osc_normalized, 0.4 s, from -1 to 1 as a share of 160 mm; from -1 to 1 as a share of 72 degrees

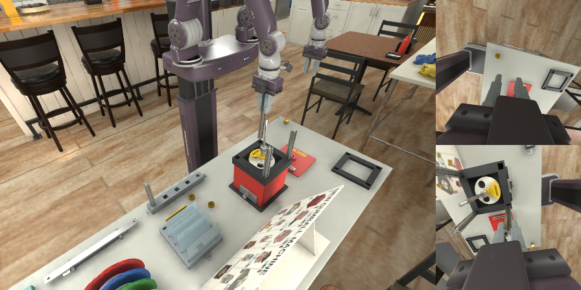R 417 -128 336, 0 0 -100, -100 2 0, 15. L 354 313 321, 0 0 -100, 100 5 0, 30. Base. Camera 835 -742 772, -57 52 -64, 69 73 -2

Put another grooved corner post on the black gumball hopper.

[-0.005, -0.004, -0.075, 0.009, -0.002, -0.007, 0.99, 0.000, 0.000, 0.000, 0.000, 0.000, 0.000, 0.36, 0.000, 0.000, 0.000]
